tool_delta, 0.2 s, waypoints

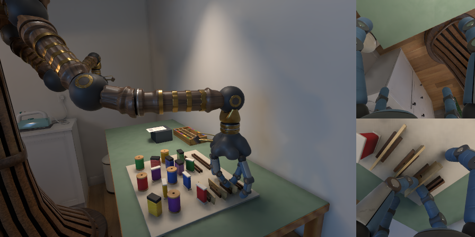R 154 366 558, 0 100 -1, 92 0 40, 0, tips 0 -6 178, 84 0 179, 0 13 178, -65 0 179. L -550 156 1276, 0 100 0, 70 0 -71, 195, tips 0 110 179, 110 0 179, 0 -110 179, -110 0 179. Base. Camera 409, -1 24 97, 100 5 0

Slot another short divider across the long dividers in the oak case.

R500501480500500500500t500499500i500500500m500492496r500500500 L500500500 B500500500
